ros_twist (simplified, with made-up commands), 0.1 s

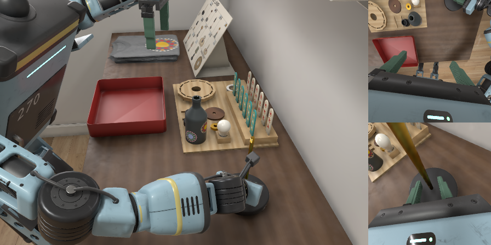R 676 -20 54, 22 75 -62, 96 -28 0, 40. L 425 84 414, 0 0 -100, 0 -100 0, 110. Base. Camera 633 -608 695, -16 78 -61, 98 20 -1

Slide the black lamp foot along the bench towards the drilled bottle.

right_twist: {linear: {x: 0.005, y: 0.025, z: -0.023}, angular: {x: 0.00, y: 0.00, z: 0.00}}
right_gripper: {position: 0.040}
left_twist: {linear: {x: 0.000, y: 0.000, z: 0.000}, angular: {x: 0.00, y: 0.00, z: 0.00}}
left_gripper: {position: 0.110}
cmd_vel: {linear: {x: 0.000, y: 0.000}, angular: {z: 0.00}}
